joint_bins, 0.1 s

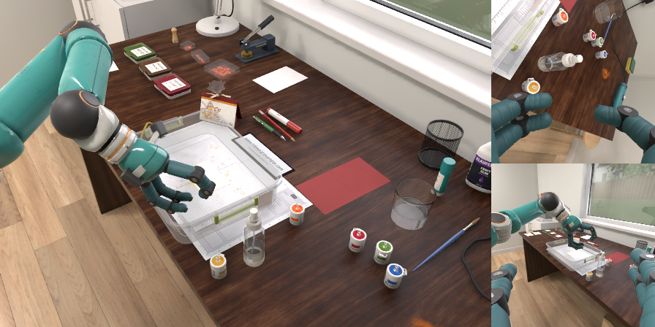R joints 69 51 3 114 125 -68 51, 448 -73 294, -9 99 -7, 99 10 11, 126, tips 0 -75 146, 12 74 147, -12 74 147. L joints 97 105 -39 144 -107 81 60, 485 287 196, 70 8 -71, 70 -22 68, 42, tips 0 30 129, 12 -29 131, -12 -29 131. Torso joints 305. Camera 674 -216 724, -16 75 -64, 98 20 -1

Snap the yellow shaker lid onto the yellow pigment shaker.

done
